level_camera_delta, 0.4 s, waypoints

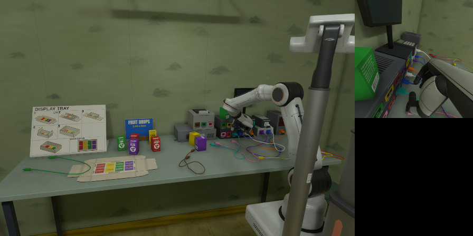R 438 503 1423, -7 91 42, 98 -1 19, 13, tips 24 42 155, 24 92 156, 9 62 104, -14 58 90, -31 56 81. Base. Camera 1391, 0 27 96, 100 -1 0

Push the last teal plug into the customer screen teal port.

R502500495499500501499t500500500i500500499m500500500r500500502l500500503 B500500500
